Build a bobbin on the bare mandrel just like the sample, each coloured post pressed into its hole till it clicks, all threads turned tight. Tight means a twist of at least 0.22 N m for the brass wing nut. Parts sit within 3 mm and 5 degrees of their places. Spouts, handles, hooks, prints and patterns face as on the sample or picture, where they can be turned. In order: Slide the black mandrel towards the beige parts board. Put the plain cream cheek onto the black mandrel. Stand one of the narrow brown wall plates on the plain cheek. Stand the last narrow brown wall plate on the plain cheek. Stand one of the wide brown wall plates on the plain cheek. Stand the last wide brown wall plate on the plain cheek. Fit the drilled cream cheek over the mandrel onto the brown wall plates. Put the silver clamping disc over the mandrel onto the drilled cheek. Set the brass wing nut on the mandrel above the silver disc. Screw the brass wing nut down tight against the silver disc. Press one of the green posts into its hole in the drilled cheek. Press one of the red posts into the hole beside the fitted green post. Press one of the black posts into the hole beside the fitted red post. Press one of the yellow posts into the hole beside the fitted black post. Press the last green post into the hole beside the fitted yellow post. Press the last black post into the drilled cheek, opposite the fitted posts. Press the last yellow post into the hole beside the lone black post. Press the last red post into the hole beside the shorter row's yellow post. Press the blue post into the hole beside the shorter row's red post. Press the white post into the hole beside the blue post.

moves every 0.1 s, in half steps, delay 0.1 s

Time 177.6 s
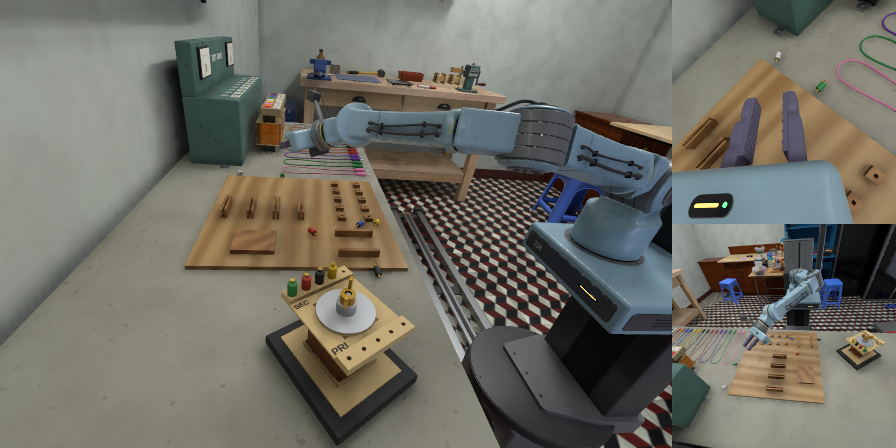C530 R476564451425542550557504582024e583532383

R485538563489514483500
R484554578485518478500
R487570573483516477500
R489578557483514478500
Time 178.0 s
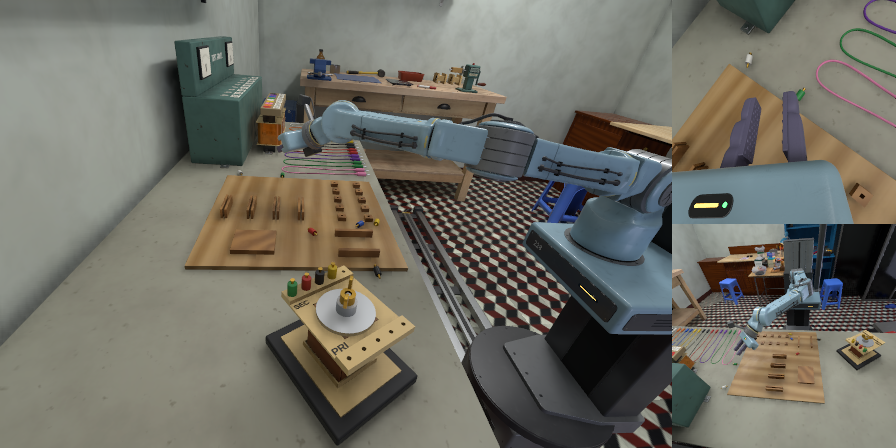C530 R473572464437555554566502575024e577541398

R494568534489508487500
R497548514495504493500
R498522501
hold
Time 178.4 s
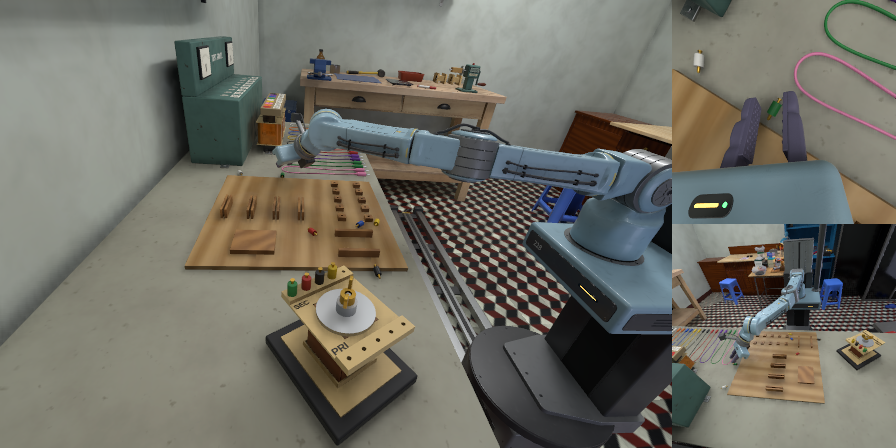C530 R472586473448566554571500570024e574550416

R500500500
hold
R499502498
R495512498498500501500
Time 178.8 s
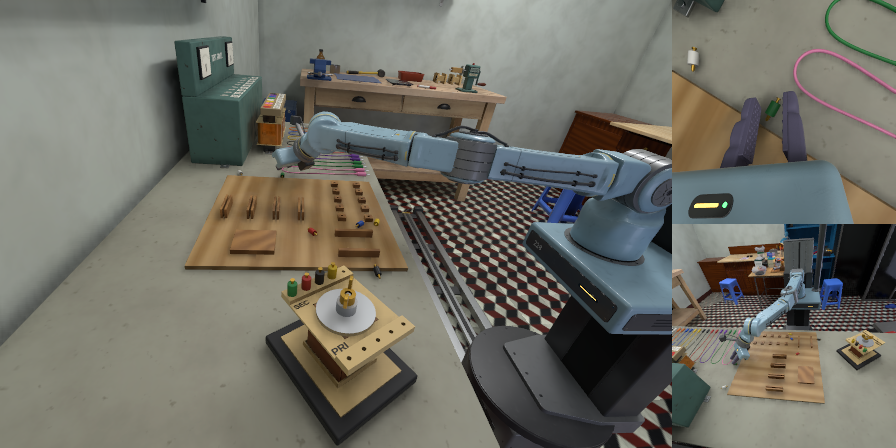C530 R472587473448566554571499570024e574551416

R489526498
R489530500499500503500
R495526498
R499512498
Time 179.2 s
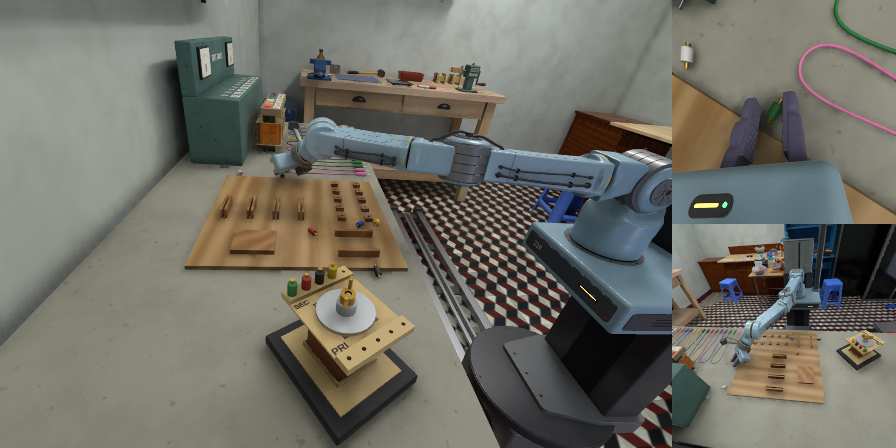C530 R470592473447566553571501570024e574554419

hold
hold
R501502502499500498476
hold
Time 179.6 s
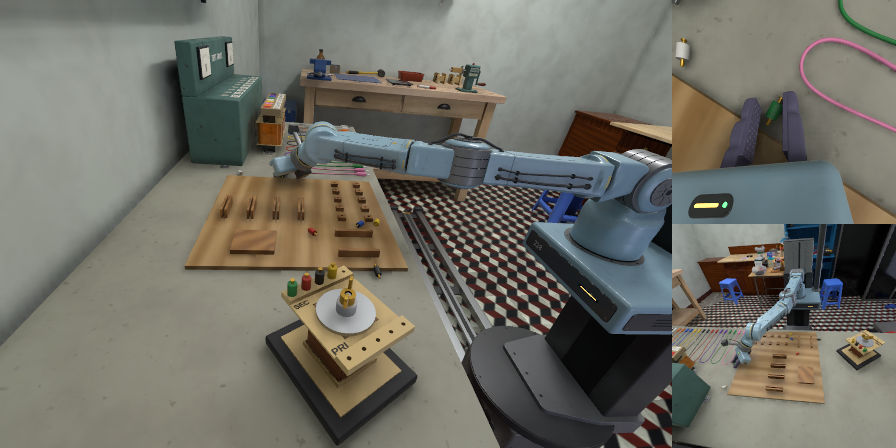C530 R470593472447566553571501570024e574555419

hold
hold
hold
hold
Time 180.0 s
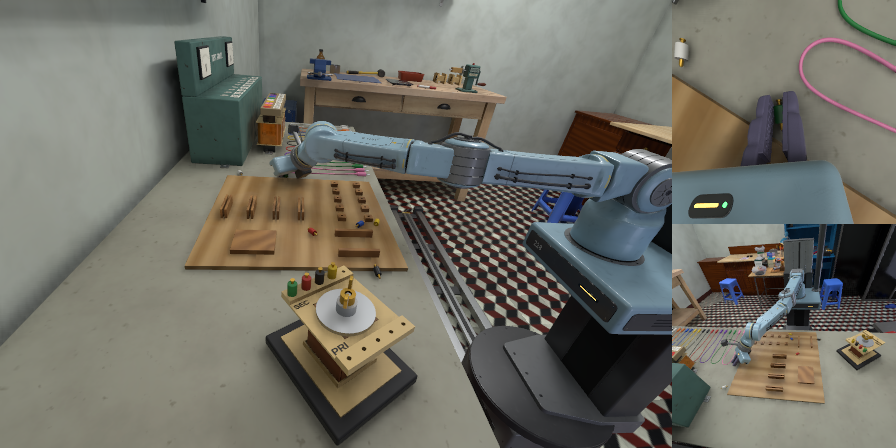C530 R470593473447566553571501570010e574555420

hold
hold
R499482498499496503500
R499464496498492505500
R500462494495490508500
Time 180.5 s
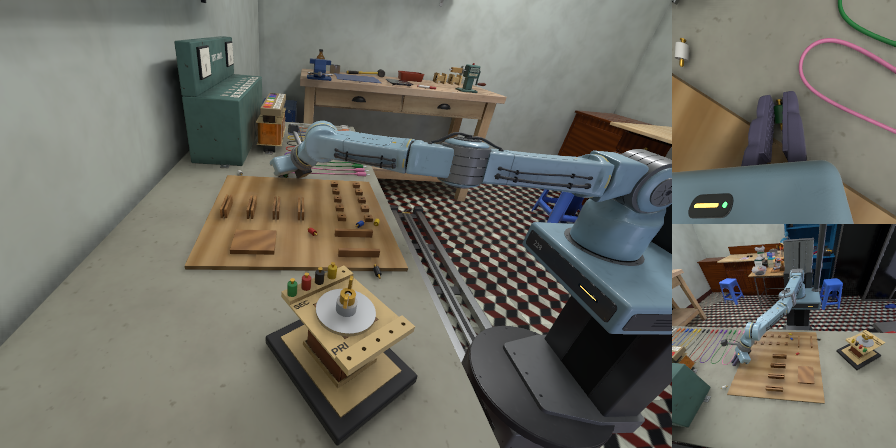C530 R470592473446566552570502571010e574554419

R501478491494486513500
R502488489495486515500e506456464
R504490488495486515500
R505490490495484515500
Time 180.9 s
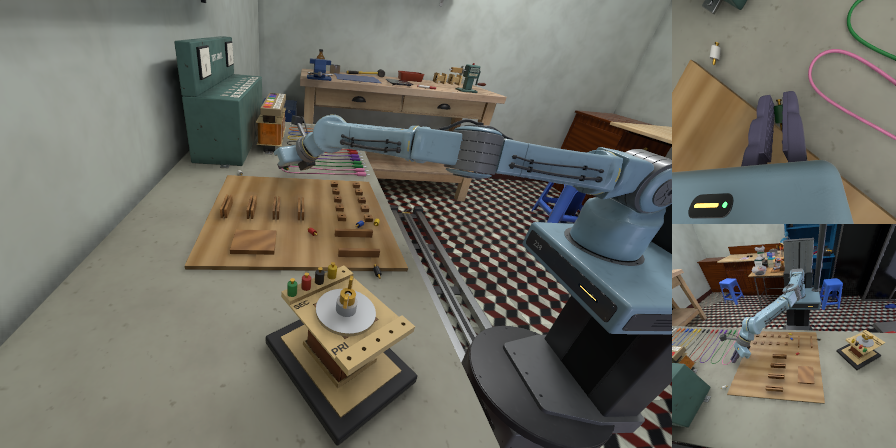C530 R470586471436563544563511577010e575545411

R504488488497484514500
R504488488497488514500e510462492
R506492487501496515500e507482478
R507494485506504517500e506494464
